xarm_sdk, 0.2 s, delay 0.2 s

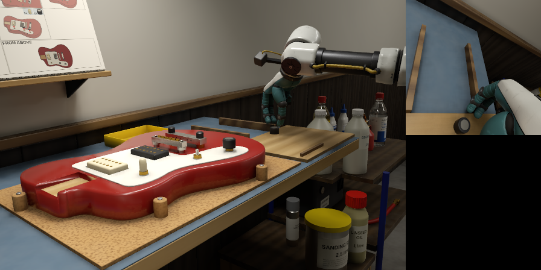R 494 -577 45, -1 0 -100, 58 -82 0, 34, tips 15 22 124, 23 72 125, 6 71 125, -10 40 66, -21 39 60. Base. Camera 377 440 258, 29 -93 -24, -96 -29 -4
arm.set_servo_cartesian([493.9, -577.0, 45.0, -179.8, 0.3, 35.4])
arm.set_gripper_position(301)
arm.move_thumb(15.1, 22.3, 124.1)
arm.move_index(23.3, 71.8, 125.3)
arm.move_middle(6.0, 70.9, 125.1)
arm.move_ring(-9.9, 40.2, 65.9)
arm.move_little(-21.3, 38.9, 59.6)
base.move(0.0, 0.0, 0.0)

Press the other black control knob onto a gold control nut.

arm.set_servo_cartesian([495.1, -576.3, 36.1, -179.8, 0.2, 35.4])
arm.set_gripper_position(300)
arm.move_thumb(14.8, 21.8, 124.1)
arm.move_index(23.9, 72.1, 125.1)
arm.move_middle(6.1, 70.6, 125.3)
arm.move_ring(-9.9, 40.2, 65.8)
arm.move_little(-20.6, 39.0, 59.1)
base.move(-0.1, -0.1, 0.0)
